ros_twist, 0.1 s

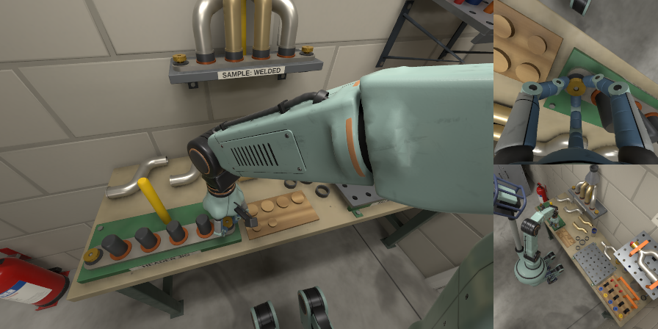R 349 182 806, 0 0 -100, -1 100 0, 23, tips 0 -19 146, 18 10 146, -15 9 146. Base. Head -14 45. Camera 103 190 1259, 69 -18 -70, -25 -97 0

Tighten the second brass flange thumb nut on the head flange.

twist: {linear: {x: 0.000, y: 0.000, z: 0.000}, angular: {x: -0.01, y: 0.01, z: -0.84}}
gripper: {position: 0.007}
thumb: {thumb_x: 0.000, thumb_y: 0.019, thumb_z: -0.015}
index: {index_x: -0.020, index_y: -0.011, index_z: -0.025}
middle: {middle_x: 0.015, middle_y: -0.012, middle_z: -0.025}
cmd_vel: {linear: {x: 0.000, y: 0.000}, angular: {z: 0.00}}
head: {pan: 0.00, tilt: 0.00}
